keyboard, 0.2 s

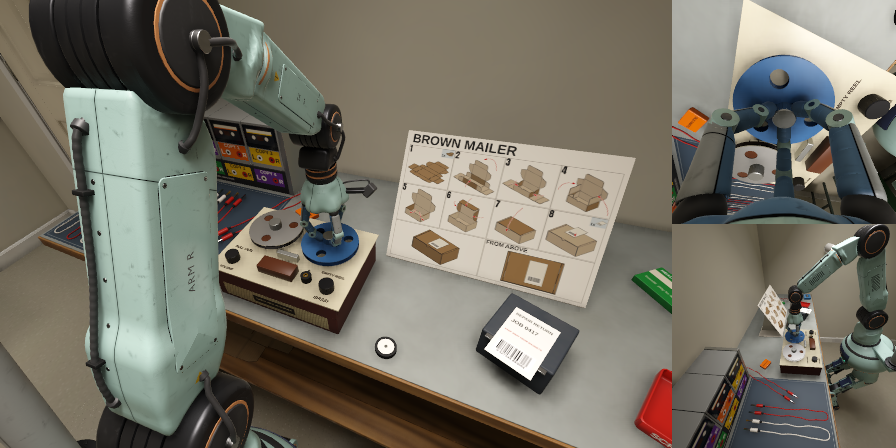R -57 509 554, 0 100 -1, -55 -1 -83, 21, tips 0 -18 146, 16 9 146, -16 9 147. Base. Camera 1454, -6 65 76, 100 8 0

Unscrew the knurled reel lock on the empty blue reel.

> e1 x15 thumb 0 -9 6 index 11 6 9 middle -12 6 9
